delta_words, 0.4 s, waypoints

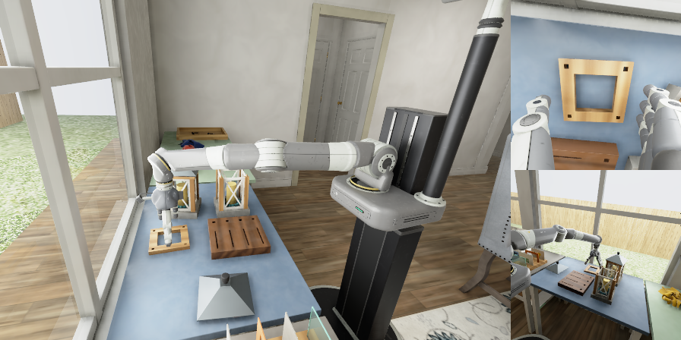R -316 598 854, 0 100 0, -31 0 95, 152, tips 0 -93 176, 30 91 178, 0 91 178, -30 91 178. Base. Camera 665, 2 36 93, 100 -6 0

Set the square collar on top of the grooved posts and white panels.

R right 1 down 44 away 1 tipnear 1 close 1t500500500i500500500m500500500r500500499 B500500500
